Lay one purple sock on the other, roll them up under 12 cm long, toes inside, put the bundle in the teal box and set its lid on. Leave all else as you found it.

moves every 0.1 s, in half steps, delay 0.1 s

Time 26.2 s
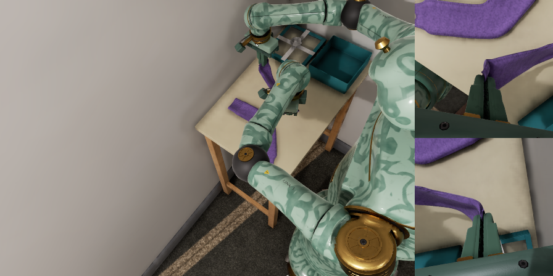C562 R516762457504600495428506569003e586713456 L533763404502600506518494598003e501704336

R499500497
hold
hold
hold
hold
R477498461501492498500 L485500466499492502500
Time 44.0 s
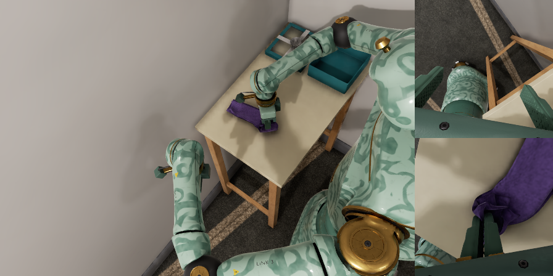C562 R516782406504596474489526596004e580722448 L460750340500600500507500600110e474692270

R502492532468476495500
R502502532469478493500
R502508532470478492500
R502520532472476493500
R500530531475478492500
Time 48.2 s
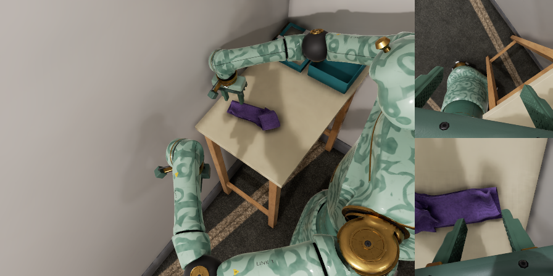C562 R487782431509599495409510541050e553718430 L460751340500600500507500600110e474692270

R501546498
R502530501
R500514500
hold
hold
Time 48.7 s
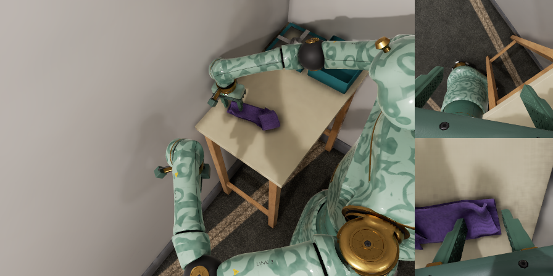C562 R486790431509600496409509541050e552720427 L460751340500600500507500600110e474692270

hold
hold
R500504500
R500510500
R501512498
R501510498
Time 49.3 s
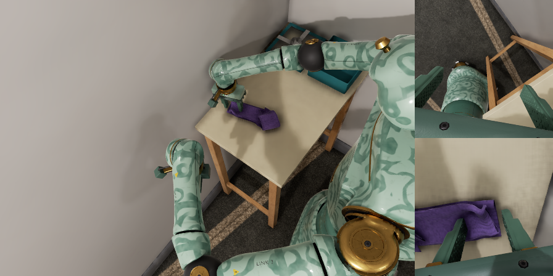C562 R486791431509600496409509541050e552720426 L460751340500600500507500600110e474692270

R500498500
hold
hold
R503500499
hold
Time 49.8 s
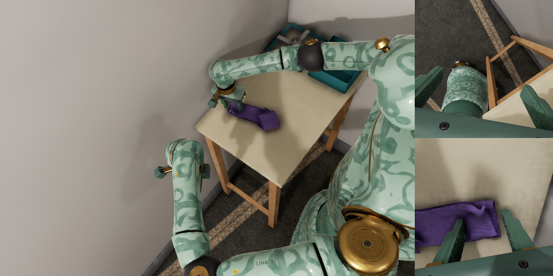C562 R486791431508600496409509541050e552720426 L460751340500600500507500600110e474692270

hold
R503500499500500500488
R509500496
R516502493500500500488
R516502493
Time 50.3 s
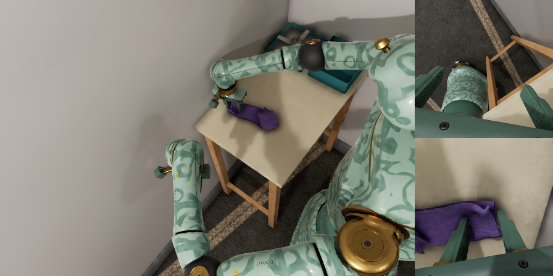C562 R488792430508600496409509541026e554721428 L460751340500600500507500600110e474692270

R515504495500500500490
R512504495500500500490
R509504496498500499492
R507504497498500499492
hold
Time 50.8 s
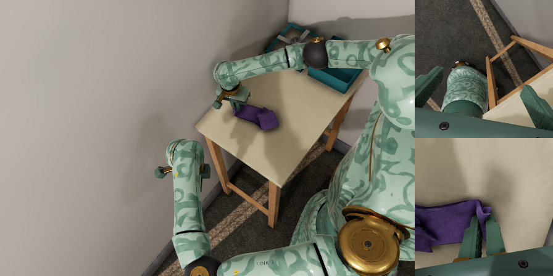C562 R490791429508600496409509541008e556723430 L460750340500600500507500600110e474692270

R503504499500500500500
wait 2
R511480493506506513500
R524456487513510524500
R537446480515514530495
R542446476515516530500
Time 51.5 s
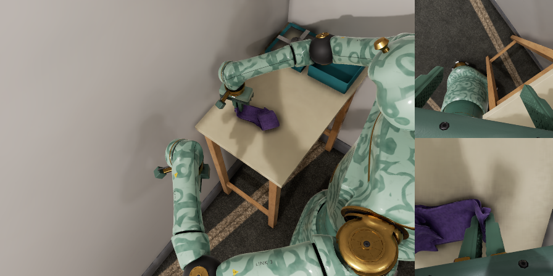C562 R493786427497600502411496545007e568724440 L460751340500600500507500600110e474692270

R545450471516520528500
R548456470515520525500
R551470470515520525500
R549484473518520525500
R547496472521520524500
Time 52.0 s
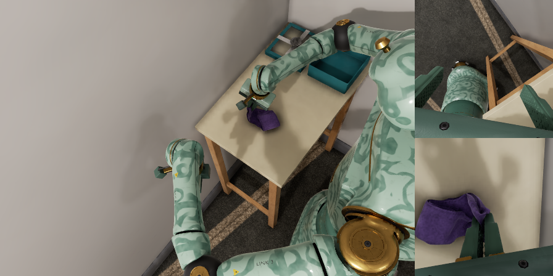C562 R506775420474595519424468557005e582726447 L460750340500600500507500600110e474692270

R544502473521520524500
R544506473521518524500
R543510474523518523500
R542522476523518523500
R538532476522516522500
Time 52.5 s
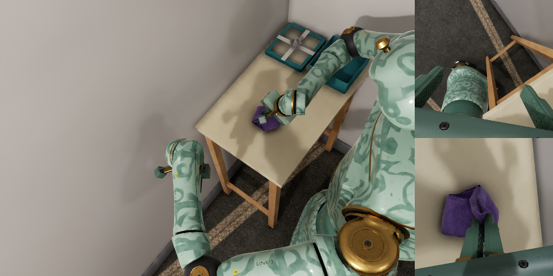C562 R517777413460582542443442559004e588735442 L460750340500600500507500600110e474692270

R525524485515510514500
R509510493506504506522
hold
hold
hold
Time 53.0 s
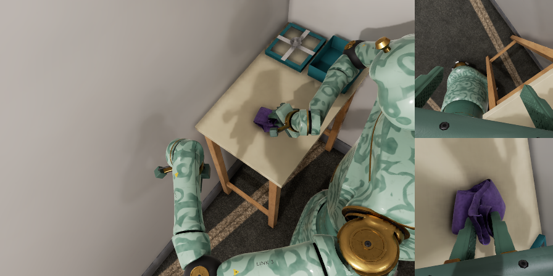C562 R521781410456574551453433557026e590739438 L460750340500600500507500600110e474692270

hold
hold
R525484473
R547470449498500499503
R543466451496500495500
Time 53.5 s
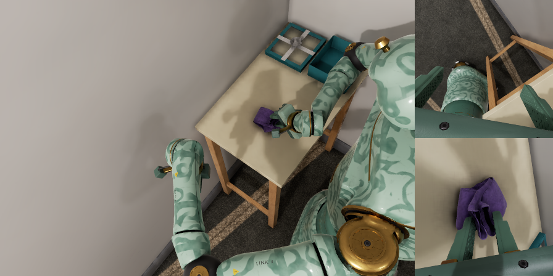C562 R526778405457575551452433557030e592743435 L460751340500600500507500600110e474692270

R523470474492500490509
R507476497482498483500e500504496
R498478511476498479511e493490512
R494480518473498475500
R495484520473498475521
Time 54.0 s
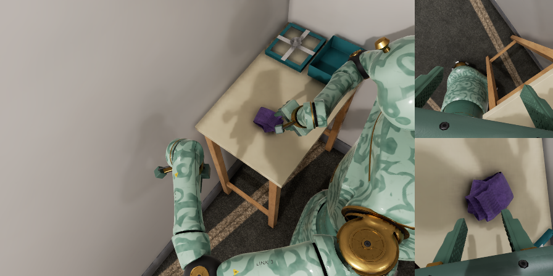C562 R528772404469588537442452566050e593744433 L460751340500600500507500600110e474692270

R492488525473498475500
R492492530472498476519
R489492535472498476500
R488492540472496476520
R488494544472498476500
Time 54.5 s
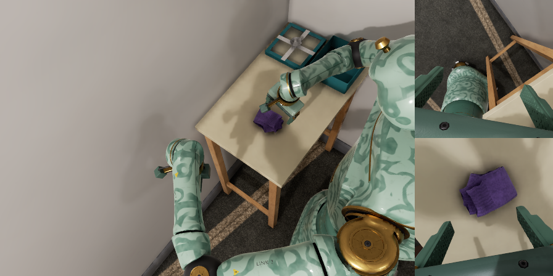C562 R525770412489599512433484573110e590737441 L460750340500600500507500600110e474692270

R488496544474498477500
R490496529483498485500
hold
hold
hold
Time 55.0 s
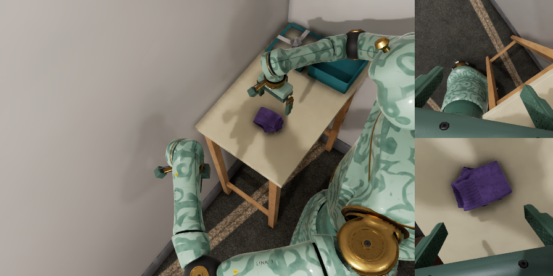C562 R523769418500600500432500573110e588733444 L460751340500600500507500600110e474692270

hold
R502500501
R502502501
hold
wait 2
R482534480
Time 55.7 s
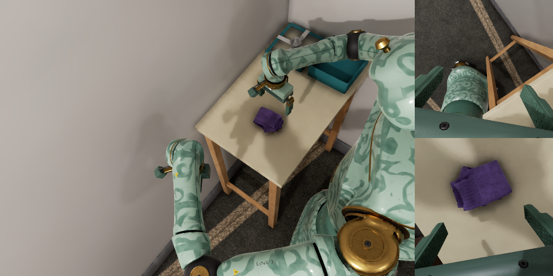C562 R523770419500600500432500573110e588734443 L460751340500600500507500600110e474692270

R465570465
R472586472e491556432
R490578489e510546448
R501560498
R501542498
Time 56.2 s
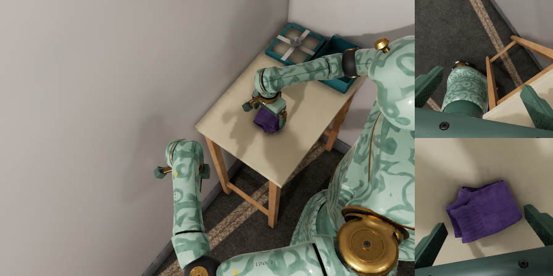C562 R518787414501600500432501573110e587745431 L460751340500600500507500600110e474692270

R498520499
hold
hold
hold
hold
hold
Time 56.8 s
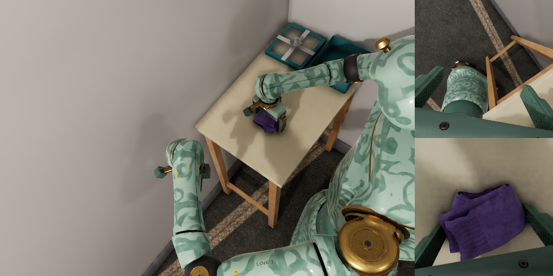C562 R518791414500600500432500573110e588746430 L460751340500600500507500600110e474692270

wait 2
R501498498500502500490
R501498498500502500490
R500498500500500500490
R500498500500498500490
R500500500500500500490
